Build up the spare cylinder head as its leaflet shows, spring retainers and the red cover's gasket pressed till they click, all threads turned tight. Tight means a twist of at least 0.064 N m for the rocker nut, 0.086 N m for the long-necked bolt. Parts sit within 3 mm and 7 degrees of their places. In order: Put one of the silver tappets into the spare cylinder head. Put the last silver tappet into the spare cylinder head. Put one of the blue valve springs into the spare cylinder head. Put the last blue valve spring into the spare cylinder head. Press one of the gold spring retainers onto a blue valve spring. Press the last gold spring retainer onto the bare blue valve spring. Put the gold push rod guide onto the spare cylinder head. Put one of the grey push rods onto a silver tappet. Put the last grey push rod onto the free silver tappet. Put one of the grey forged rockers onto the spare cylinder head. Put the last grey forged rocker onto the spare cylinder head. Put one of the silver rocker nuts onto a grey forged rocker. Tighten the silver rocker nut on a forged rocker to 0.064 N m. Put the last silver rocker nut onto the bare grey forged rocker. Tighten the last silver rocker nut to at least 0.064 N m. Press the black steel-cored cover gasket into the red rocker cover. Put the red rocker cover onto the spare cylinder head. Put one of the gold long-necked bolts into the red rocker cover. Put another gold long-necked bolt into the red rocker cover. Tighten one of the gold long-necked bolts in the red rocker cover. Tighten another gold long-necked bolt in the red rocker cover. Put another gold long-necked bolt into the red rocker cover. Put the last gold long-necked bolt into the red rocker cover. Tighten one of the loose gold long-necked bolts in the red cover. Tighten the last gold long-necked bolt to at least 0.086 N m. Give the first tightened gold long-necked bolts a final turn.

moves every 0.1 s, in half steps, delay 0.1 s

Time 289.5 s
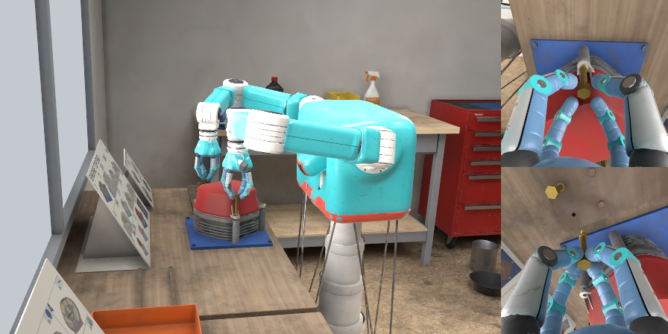C515 R468623684497600498562500421007t500489623i510500623m500510623r489500623e488563755 L494618624499600501447500415025t500519623i519500623m500481623r481500623e513558554

R513484490500464497500
R513484490499466499500
R514484492500466500500
R514484492500464500500
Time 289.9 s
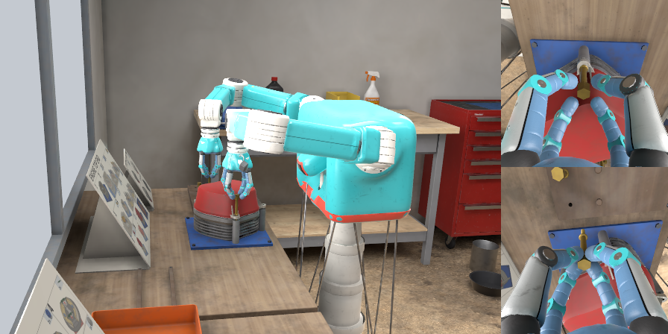C515 R470620682499600497580499440007t500489623i510500623m500510623r489500623e487562754 L494618624499600501447500415025t500519623i519500623m500481623r481500623e513558554

R513484490500464500500
R513484490500464500500
R513484490501464499500
R513484490501466499500
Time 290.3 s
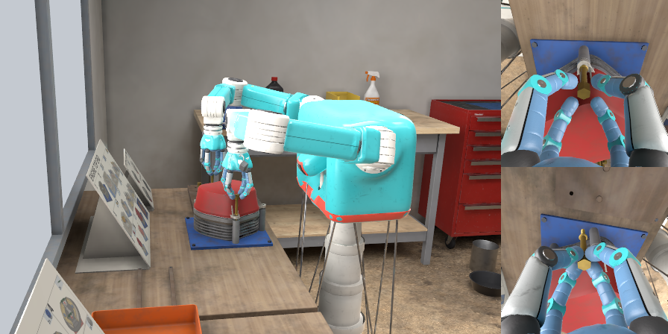C515 R473617680500600498594499465007t500489623i510500623m500510623r489500623e487561752 L494618624499600501447500415025t500519623i519500623m500481623r481500623e513558554

R513484490500466500500
R513484490500464500500
R513484490500464500500e497492489
R513484490500466500500e499488490
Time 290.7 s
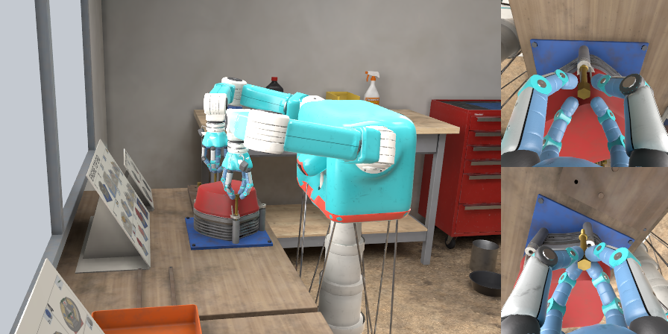C515 R475614678500600498600500491007t500489623i510500623m500510623r489500623e486560750 L494618624499600501447500415025t500519623i519500623m500481623r481500623e513558554

R513484490500466500500
R513484490500464500500
R513484490500464500500
R514484492501464501500
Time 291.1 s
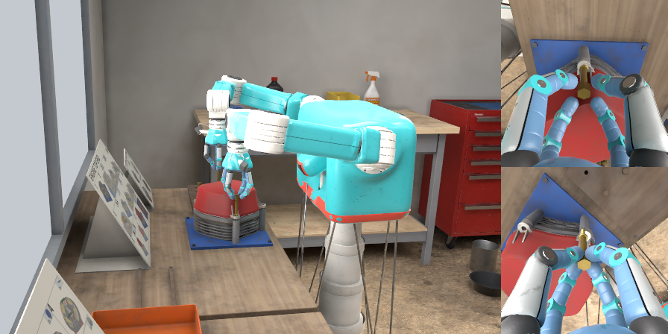C515 R478611676501600499598500518007t500489623i510500623m500510623r489500623e485559748 L494618624499600501447500415025t500519623i519500623m500481623r481500623e513558554

R513486493501464501500
R511490492500466500500
R510494493500466500500
R507504496500468500500
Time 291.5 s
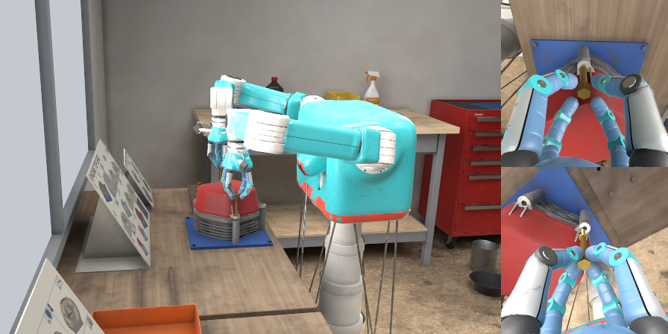C515 R480610674500600500590500544007t500489623i510500623m500510623r489500623e485559746 L494618624499600501447500415025t500519623i519500623m500481623r481500623e513558554

R504512499500474500500
R503508500500486500500
Rt500516490i478499485r521499486
hold
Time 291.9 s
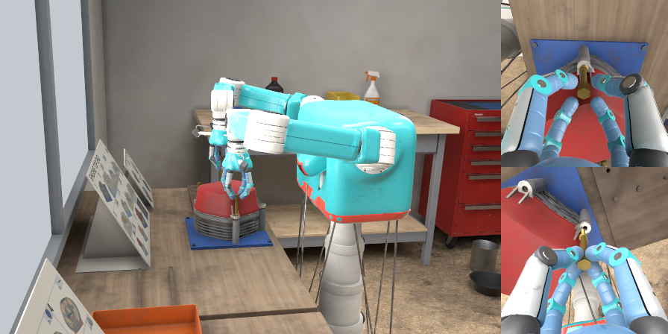C515 R480612674500600500584500555007t500489623i510500623m500510623r489500623e484561745 L494618624499600501447500415025t500519623i519500623m500481623r481500623e513558554

hold
R501500501
R503504503501500499500
R504506504
R504508504
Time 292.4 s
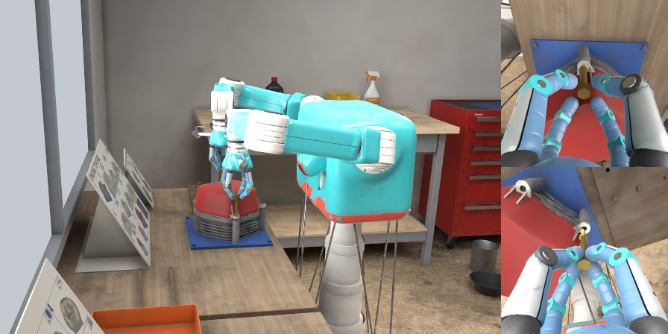C515 R481613674501600501584499555007t500489623i510500623m500510623r489500623e484561746 L494618624499600501447500415025t500519623i519500623m500481623r481500623e513558554

R503508503499500499500
R501508501
R501508499
R501508499
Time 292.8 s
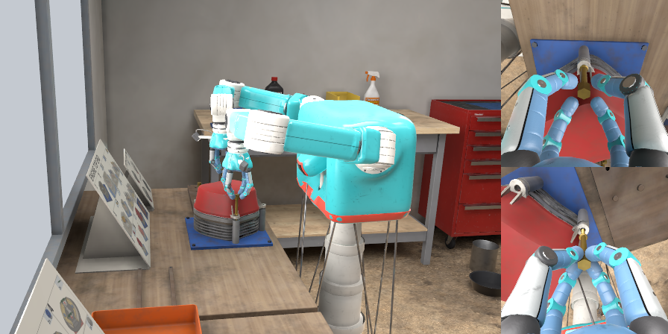C515 R481615674502600500584499555007t500489623i510500623m500510623r489500623e484563746 L494618624499600501447500415025t500519623i519500623m500481623r481500623e513558554

R501508501
R501508501
R501508501
R500508500
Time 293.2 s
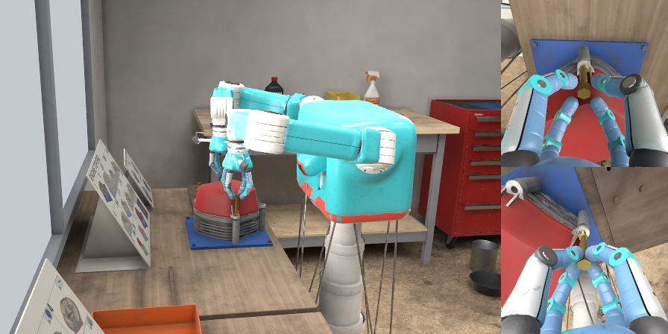C515 R480618674502600500584499555007t500489623i510500623m500510623r489500623e484564746 L494618624499600501447500415025t500519623i519500623m500481623r481500623e513558554

R500508500e500498500
R503506500
R503506500
R503508500
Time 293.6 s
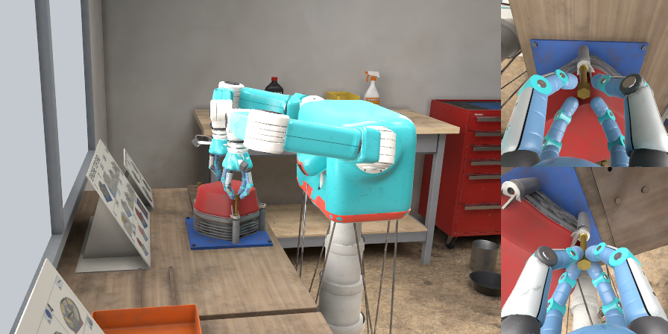C515 R480620674501600500584499555007t500489623i510500623m500510623r489500623e484564746 L494618624499600501447500415025t500519623i519500623m500481623r481500623e513558554

R503496500
hold
hold
hold
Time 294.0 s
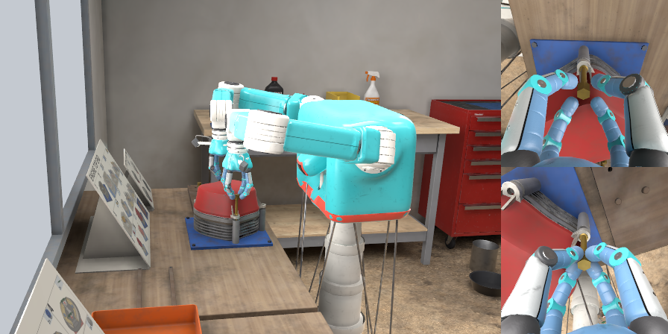C515 R480620674501600500584499555007t500489623i511500623m500510623r489500623e484564746 L494618624499600501447500415025t500519623i519500623m500481623r481500623e512558554

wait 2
R503498500500504500500 L503496500500502500500t500498500i498500500m500502500r502500500
R503498500500506500500t500515490i480499487m500478485r519499488 L503496500500506500500t500495500i495500500m500505500r505500500
R503498500500506500500t500514491i481499488m500479486r518499489 L503498500500508500500t500495500
R503498500500508500500i481499488m500480487r517499489 L501498501500506500500t500495500i495500500m500505500r505500500
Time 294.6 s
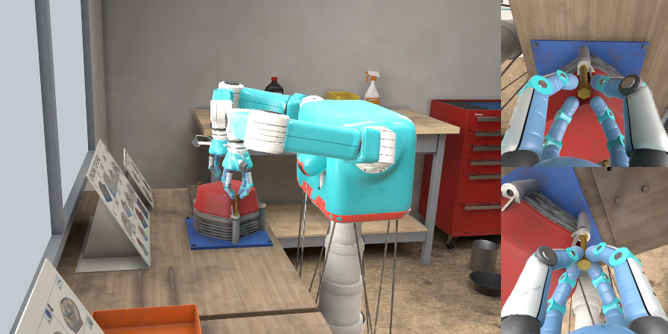C515 R480620674502600500585499552007t500489623i511500623m500510623r489500623e484564746 L494618624499600501445500417019t500516623i517500623m500483623r483500623e513558554

R503498500500508500500t500513492i482499489m500481488r517499490 L501498501500506500500t500495500i495500500m500505500r505500500
R503498500500512500500i482499489r516499490 L503498500500512500500t500495500i495500500m500505500r505500500
R503498500501536501500i483499489r516499490 L503498500500538500500t500500499i499500500m500505500r505500500
R503498500501562501500i483499490r516499491 L503498500499568501500t500499499i498500499m500502499r502500499
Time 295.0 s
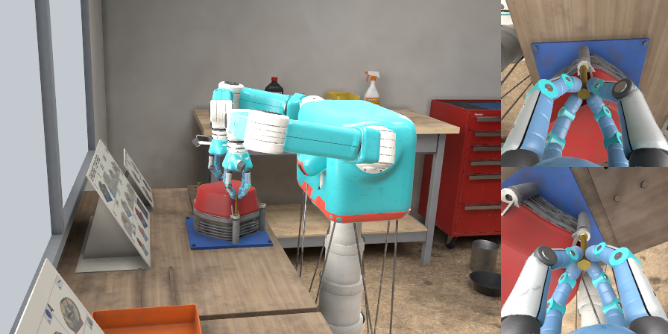C515 R480620674502600500590499543008t500489623i511500623m500510623r489500623e484564746 L494618624499600501437500422012t500512624i513500624m500487624r488500624e512559554

R503498500501580501500i483499490m500482489r516499491 L503498500499588501500t500493496i491500495m500509495r508500495
R503498500501592501500t500512493i483499490r516499491 L501498499500598500500t500488494i484500491m500514491r513500492
R503498500501596501500i483499490r516499491e501490499 L501498499500602500500t500489495i486500492m500514492
R503498500503596500500i483499490r516499491 L501496499499602501500i487500493
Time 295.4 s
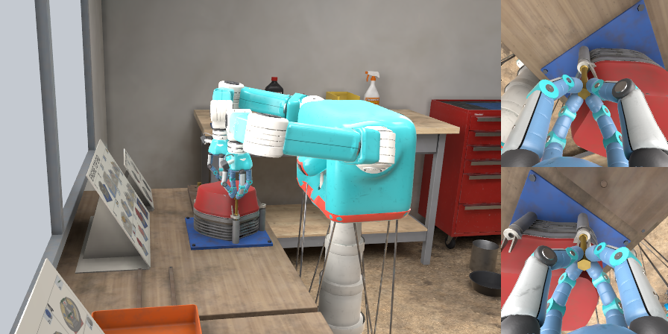C515 R480620674501600500598499482008t500489623i511500623m500510623r489500623e484563746 L494619624499600501402500479010t500511623i511500623m500489623r489500623e512561554

R503498500503596500500i484499490r516499491 L501496499499602501500t500490495i486500493m500514492r513500493
R503498500501596501500i484499490r516499491 L500496500500602500500t500489494i485500492m500515491r514500492
R501498501501596501500i484499490r516498491e503486500 L500496500500604500500t500488494i483500491m500517490r516500491
R501498501501596501500i484498490r516498491 L501496499500602500500t500487493i482500490m500519489r517500490
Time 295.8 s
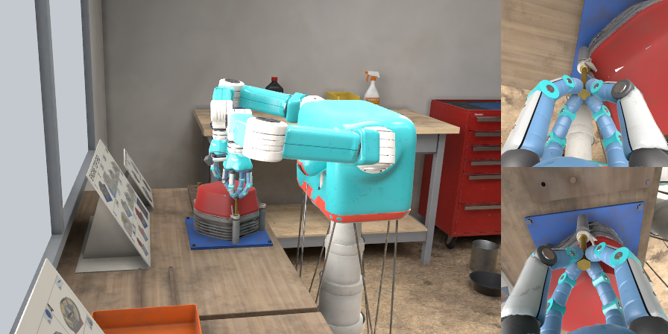C515 R480620674501600499562499421008t500489623i511500623m500510623r489500623e485561746 L494619624499600501416499553009t500511623i511500623m500489623r489500623e512563554

R501498501501596501500i484498490r516498491 L500496500499602501500
R501498501501596501500i484498490r515498491 L500496500499604501500m500518489
R503498500503596500500i484498491r515498492 L500496500500602500500
R501498501503596500500i484498491r515498492 L500496500500602500500e500500500
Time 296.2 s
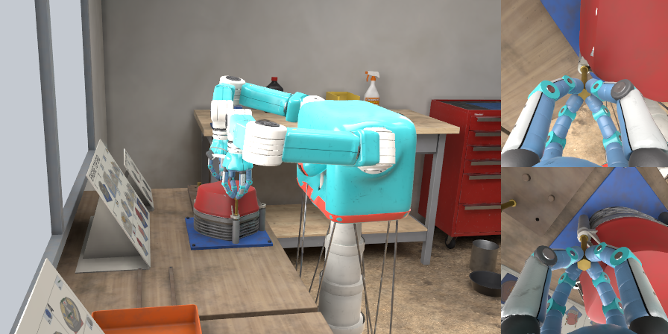C515 R480620674500600499494499400008t500489623i511500623m500510623r489500623e485559746 L494619624499600501478499597009t500511623i511500623m500489623r489500623e512566554

R501498501501596501500i484498491r516498492 L500496500500602500500
R501498501501596501500i484498490r516498491 L500496500499602501500
R503498503500598500500i484498491r516498491e503490500 L500496500499602501500
R503498503500598500500i484498491r516498491 L500496500500602500500
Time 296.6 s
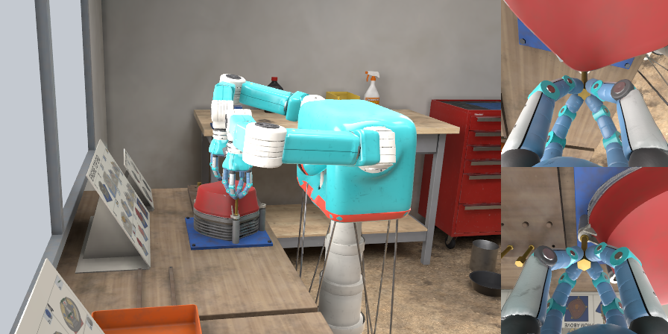C515 R480620674500600500429500430008t500489623i511500623m500510623r489500623e485557746 L494619624499600500552500585009t500511623i511500623m500489623r489500623e511566554

R503498503501596501500i484498491r516498491 L500496500500602500500
R501498501501596501500i483498491r515498491 L500496500500604500500
R503498500500596500500i483498490r515498491e503486497 L499496501499604501500
R503498503500596500500i483498490r515498491 L499496501499602501500
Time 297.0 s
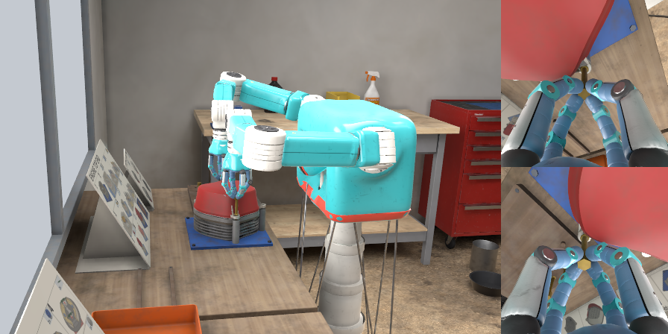C515 R480620674499600499400499496008t500489623i511500623m500510623r489500623e486555745 L494619624500600501597500524009t500511623i511500623m500489623r490500623e511568554

R503498503500596500500i484498490r515498491 L500496500500602500500
R501498501500596500500i483498490r515498491 L499496501500602500500
R504498501500596500500i483498490r515498491 L500496503499602501500
R504498501500596500500i483498490r515498491 L501496501500602503500
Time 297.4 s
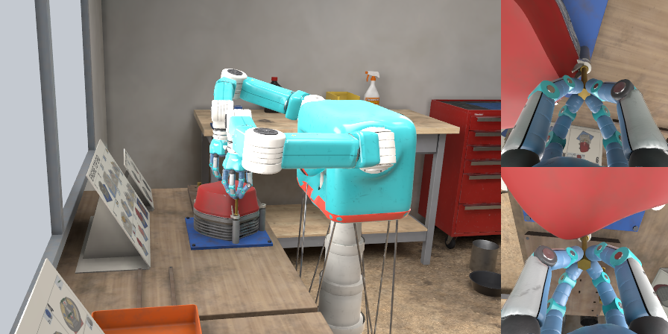C515 R480620674499600499423500563008t500489623i511500623m500510623r489500623e486553745 L494619624500600500586501449009t500511623i511500623m500489623r490500623e511569554

R501498501500596500500i483498490r515498491e503486497 L501496501500602500500
R503498503500590500500i483498490r515498491 L501496501500596500500
R504498501500556500500i484498490r515498491 L501496501500560500500
Ri483498491m501482489r515498492
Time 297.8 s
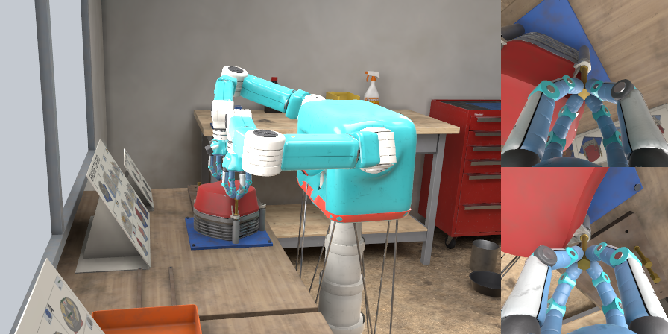C515 R480620674499600499478501598008t500489623i511500623m500510623r489500623e487551745 L494619624499600501532501405009t500511623i511500623m500489623r490500623e511570554

R501498501500502500500i483498491m501482489r515498492
Ri483498491m501482489r515498492
Rt500510495i487498493m501486492r512498494 Lt500490495i486501492m500514492r513501493
R503500500500496500500t500503498i496499498m500495498r504499498 L501496501500498500500t500497499i495500498m500505498r505500498
R504498501500488500500t500499500i501500500m500501500r499500500 L501496501500488500500t500501500i501500500m500499500r499500500
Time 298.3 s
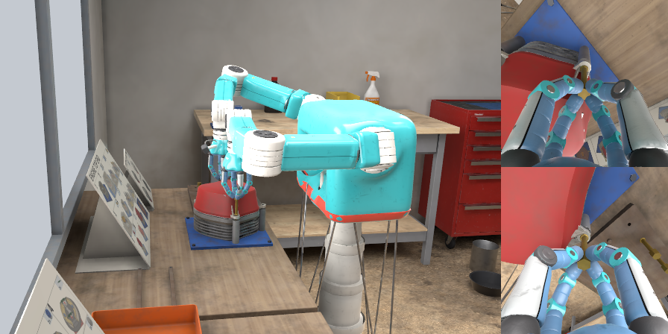C515 R480620674499600499482501598008t500489623i511500623m500510623r489500623e486551745 L494619624499600501529501404010t500511623i511500623m500489623r490500623e511570554

R503498500500454500500t500498500i502500500m500502500r498500500 L501496501501454501500t500502500i502500500m500498500r498500500
R503496500500416500500t500497500i503500500m500503500r497500500 L501498501501418501500t500503499i503500499m500497499r497500499
R501494501499398501500t500496500i504500500m500504500r496500500 L503498500500400500500t500504499i503500499m500496499r496500499
R501494501499394501500t500496500i504500499m500505499r496500500e500506503 L503498500500394500500t500504500i505500500m500495500r495500500e500488500
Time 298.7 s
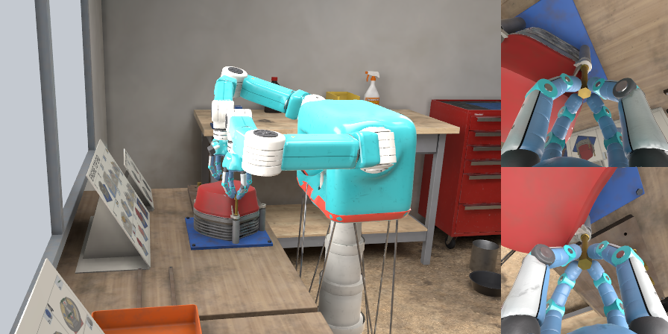C515 R480620674499600499441500581015t500485623i514500623m500514624r486500623e486553746 L494619624499600501566502425015t500514623i514500623m500486623r487500623e511570554

R501492499500392500500t500498500i503500500r497500500 L503498500500392500500t500503500i503500500
R501492499500390500500i502500500r498500500 L503498500501390499500
R503494500500392500500m500501500 L501496499501390499500
R501496501500392500500r499500500e499508501 L500496500500392500500
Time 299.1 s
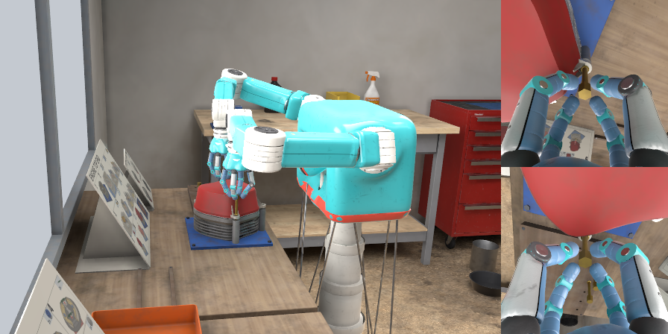C515 R480619674499600499401499512022t500482623i517500623m500518623r483500623e486555746 L494619624499600501600501498023t500518623i518500623m500482623r482500623e511568554

R503498500500392500500 L501498501500392500500
R501498499500392500500 L503498500501392501500
R500498500500390500500 L503498500501392501500
R501498501499390501500e500504500 L503498500500392500500
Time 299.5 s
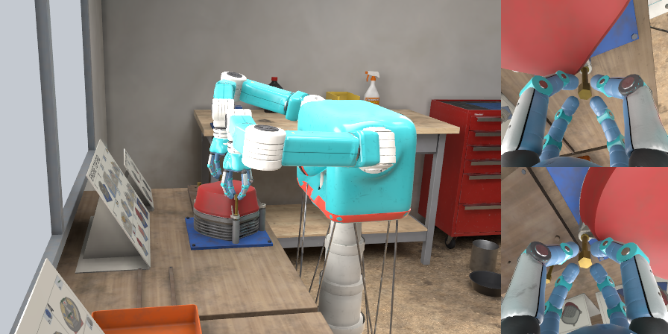C515 R480619674499600499423499436022t500482623i518500623m500518623r482500623e485557746 L494619624499600501570500572023t500518623i518500623m500482623r482500623e511567554

R503496500499392501500 L503496500501392499500
R503496500501392501500 L501496501500392500500
R503498500501392501500 L501498499500390500500
R500498500500392500500 L503498500501390501500e503486497
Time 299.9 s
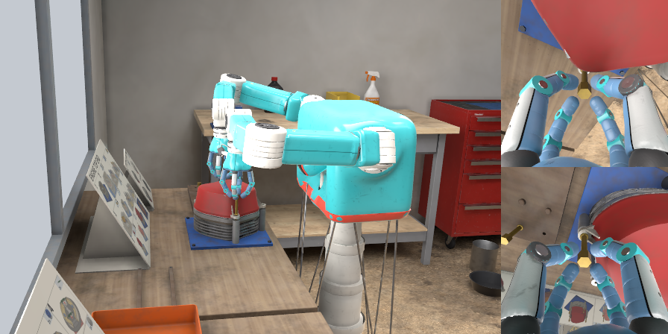C515 R480619674499600499495499400022t500482623i518500623m500518623r482500623e485559747 L494619624499600500495500600023t500518623i518500623m500482623r482500623e512565554

R501498499500392500500 L503496500501392501500
R503498500500392500500e499506499 L501496501500392500500
R503496500500392500500 L500498500501392499500
R501496501499392501500 L501498501501392499500
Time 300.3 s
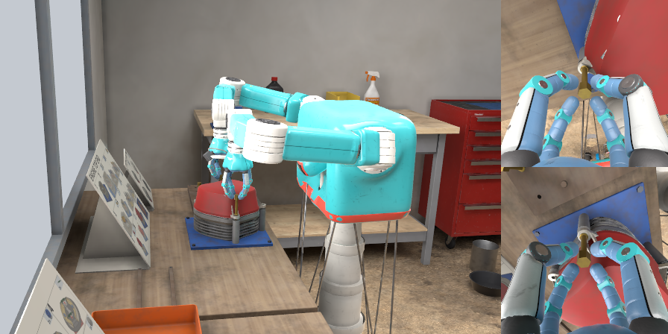C515 R480619674499600499569500428022t500482623i518500623m500518623r482500623e485561747 L494618624499600501423499564023t500518623i518500623m500482623r482500623e512563554

R503498500499390501500 L503498500500392500500
R501498501501392501500e499506499 L503498500500392500500
R501498501501392501500 L503498500500392500500
R501496499500392500500 L501496499500392500500
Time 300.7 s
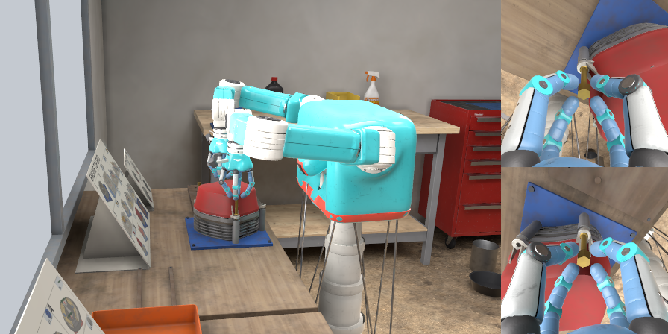C515 R480619674499600499600501502022t500482623i518500623m500518623r482500623e484563747 L494619624499600501401499487023t500518623i518500623m500482623r482500623e512561554

R503498500500392500500 L501496501500392500500
R501498501500390500500e500504503 L501496501500390500500
R503498500500390500500 L503498500500390500500
R503496500499400501500 L501498499501398501500
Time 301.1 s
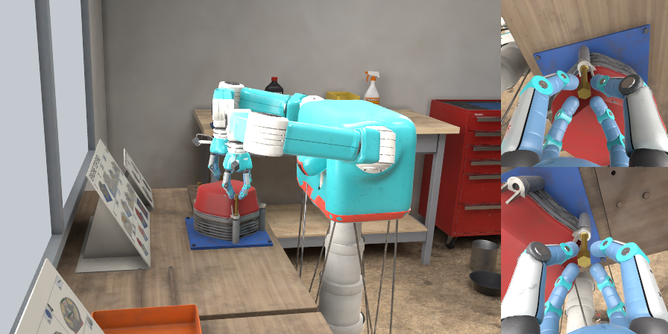C515 R480619674499600499566501575022t500482623i518500623m500518623r482500623e484564747 L494619624499600500442500419023t500518623i518500623m500482623r482500623e512559554

R501496501500438500500 L501498501501438501500
R500496500500478500500 L501496501500478500500
hold
hold
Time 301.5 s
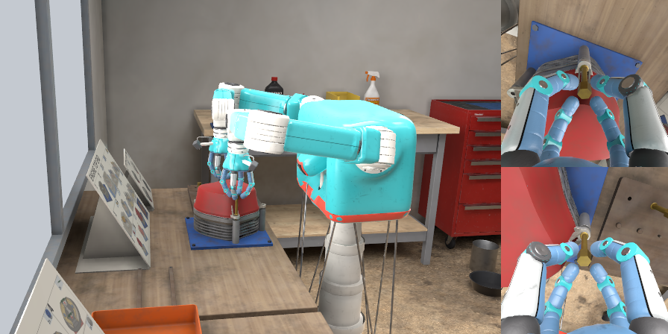C515 R480619674499600499533501594022t500482623i518500623m500518623r482500623e484565747 L494619624499600501477500403023t500518623i518500623m500482623r482500623e513558554

R503498500500504500500t500504500i496500500m500497500r504500500 L503498500500504500500t500496500i496500500m500504500r504500500
R503498500500506500500t500505500i495500500m500496500 L503498500500506500500t500495500i495500500m500505500r505500500
R501498501500506500500t500505500i495500500m500496500r505500500 L501498501500508500500t500495500i495500500m500505500r505500500
R501498501500506500500t500505500i494500500m500496500r505500500 L501498501500508500500t500495500i495500500m500505500r505500500
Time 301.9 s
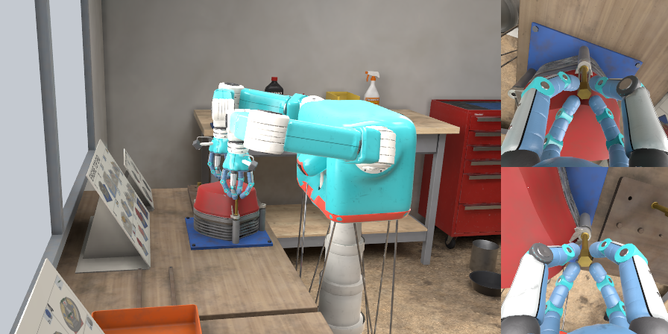C515 R480619674499600499536501593016t500486623i515500623m500515623r485500623e484565747 L494619624499600501474500403016t500514623i514500623m500485623r485500623e512558554

R501498501500508500500t500505500i494500500m500496500r505500500 L503498500500506500500t500495500i495500500m500505500r505500500
R503498500500514500500t500500499i499500499m500495500r505500500 L503498500500512500500t500499500i500500499m500505500r501500500
R501498501500540500500t500503499i496500498m500498499r502500499 L501498501500542500500t500497498i495500497m500505497r505500497
R501498501500572500500t500508496i489500494m500492495r508500495e501492501 L501498501500574500500t500492495i488500493m500511493r512500493
